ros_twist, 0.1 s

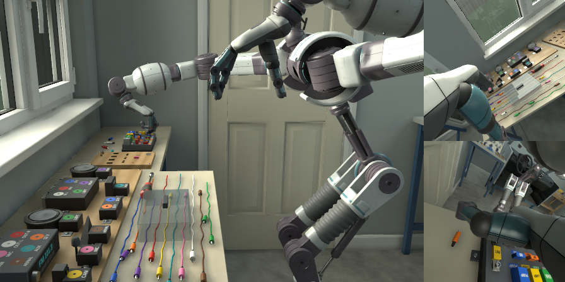R 767 -384 40, -3 0 -100, -96 29 3, 0, tips 116 60 78, 26 81 137, 9 54 93. L 361 583 369, 0 0 -100, -100 0 0, 119, tips 22 14 152, 30 -130 154, 6 -130 154. Base. Camera 444 1503 487, 0 -97 -25, -100 0 0

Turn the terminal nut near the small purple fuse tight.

right_twist: {linear: {x: -0.002, y: -0.022, z: 0.005}, angular: {x: 0.02, y: -0.01, z: -1.94}}
right_gripper: {position: 0.000}
right_thumb: {thumb_x: 0.000, thumb_y: 0.000, thumb_z: 0.000}
right_index: {index_x: 0.000, index_y: 0.000, index_z: 0.000}
right_middle: {middle_x: 0.000, middle_y: 0.000, middle_z: 0.000}
left_twist: {linear: {x: 0.000, y: 0.000, z: 0.000}, angular: {x: 0.00, y: 0.00, z: 0.00}}
left_gripper: {position: 0.119}
left_thumb: {thumb_x: 0.000, thumb_y: 0.000, thumb_z: 0.000}
left_index: {index_x: 0.000, index_y: 0.000, index_z: 0.000}
left_middle: {middle_x: 0.000, middle_y: 0.000, middle_z: 0.000}
cmd_vel: {linear: {x: 0.000, y: 0.000}, angular: {z: 0.00}}
